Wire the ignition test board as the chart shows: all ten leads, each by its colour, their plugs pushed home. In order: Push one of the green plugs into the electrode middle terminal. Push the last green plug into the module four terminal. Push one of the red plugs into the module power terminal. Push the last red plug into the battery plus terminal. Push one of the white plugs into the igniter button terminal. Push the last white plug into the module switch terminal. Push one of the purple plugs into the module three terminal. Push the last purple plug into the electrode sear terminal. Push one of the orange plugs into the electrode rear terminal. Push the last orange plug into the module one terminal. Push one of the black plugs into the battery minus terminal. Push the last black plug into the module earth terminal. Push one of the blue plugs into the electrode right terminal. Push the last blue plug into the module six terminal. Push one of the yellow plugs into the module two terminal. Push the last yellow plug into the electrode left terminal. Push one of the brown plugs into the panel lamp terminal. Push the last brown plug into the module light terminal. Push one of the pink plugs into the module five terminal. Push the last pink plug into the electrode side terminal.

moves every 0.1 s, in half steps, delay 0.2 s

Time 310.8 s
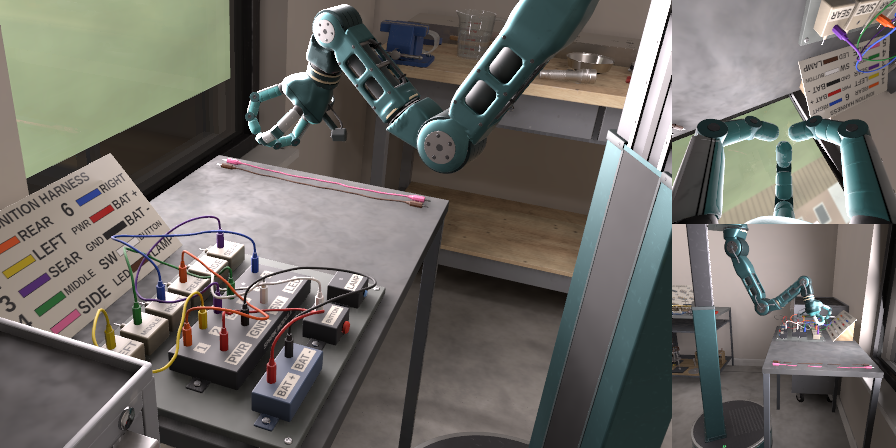C528 R478611537434573482450440437014t500484636i513507636m487508636e553593504

R610538557523434447500
R611538556517438446500
R612538554513440446500
R612538554508442446500
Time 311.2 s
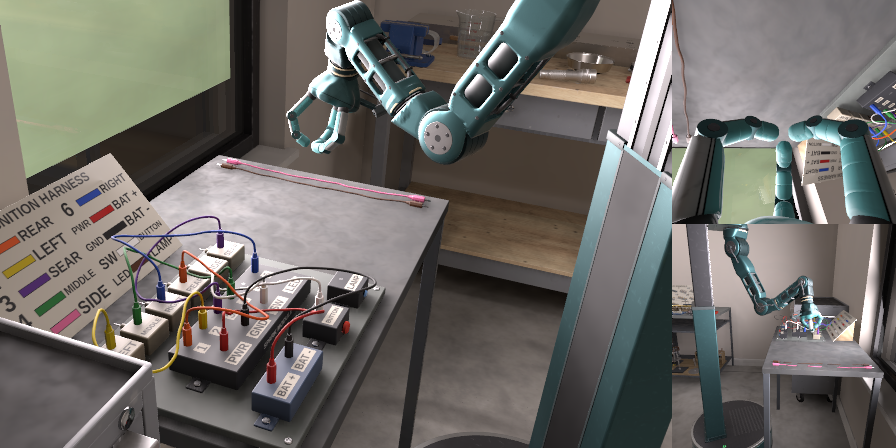C528 R502620550475594475470468410014t500484636i513507636m487508636e554592509

R612540549506444445500
R606540547501450447500
R596540540497456450500
R577538533496464458500
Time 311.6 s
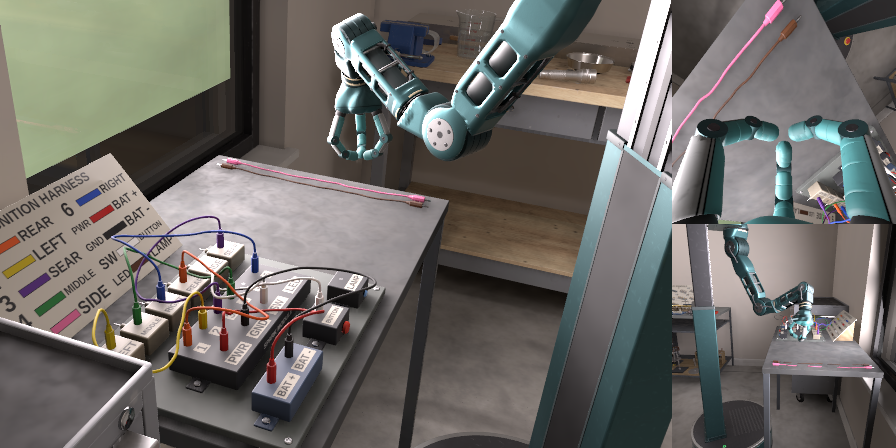C528 R529629562526594479500478402014t500484636i513507636m487508636e557592511

R558534523495472469500
R535526515498482481500
R519520507500492491500
hold
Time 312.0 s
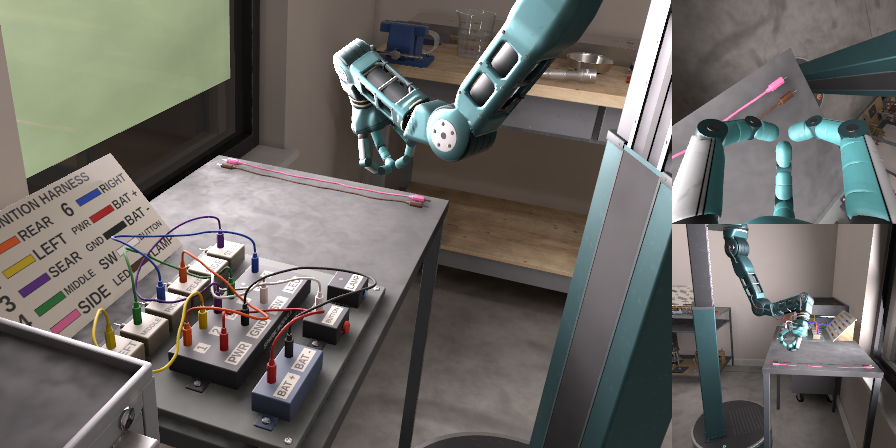C528 R540635567547586482512474404014t500484636i513507636m487508636e558592511

R501504498
hold
hold
hold
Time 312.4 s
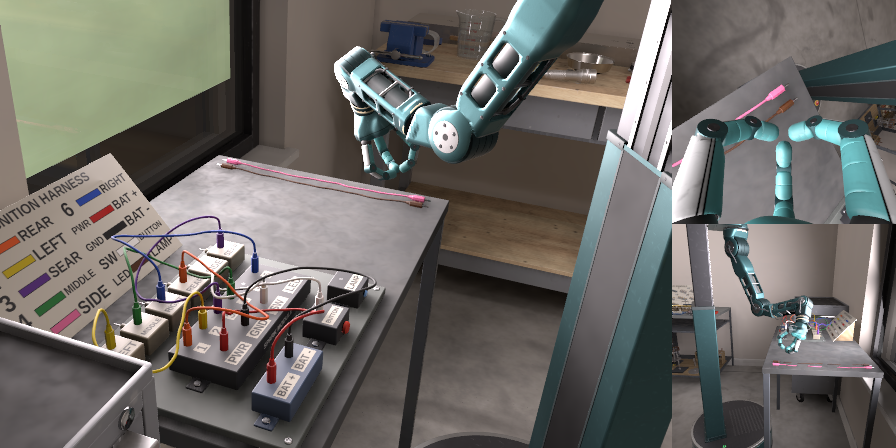C528 R541636567548586483512474404014t500484636i513507636m487508636e559593511

R500500500
hold
R500498500
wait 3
R505512498
R512526499501504498500
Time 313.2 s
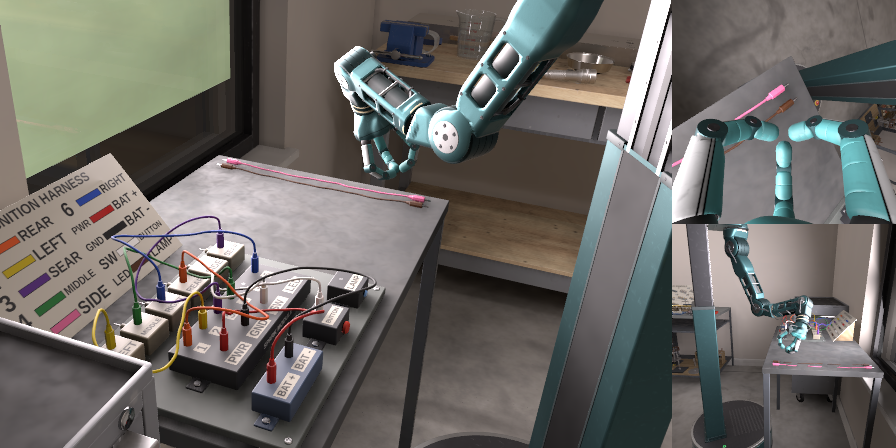C528 R541636567548586483512474404014t500484636i513507636m487508636e559592511

R516542499501506498500
R516550499500506500500
R518550495
R517540493
